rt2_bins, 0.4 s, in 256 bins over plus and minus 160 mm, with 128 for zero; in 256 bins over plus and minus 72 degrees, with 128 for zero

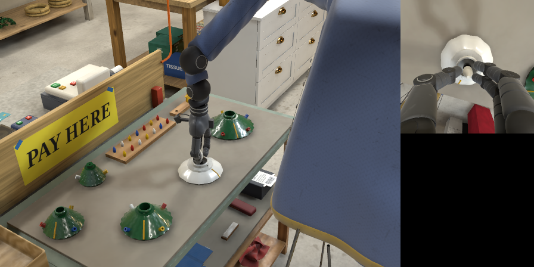R 618 -259 87, 3 -2 -100, 31 -95 3, 23, tips 0 -23 176, 15 23 178, -15 22 178. Base. Camera -152 899 1070, 46 -70 -54, -85 -53 -3

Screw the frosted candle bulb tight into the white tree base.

0 127 128 128 126 130 185 231 128 132 128 128 124 128 128 125 128 128 128 128
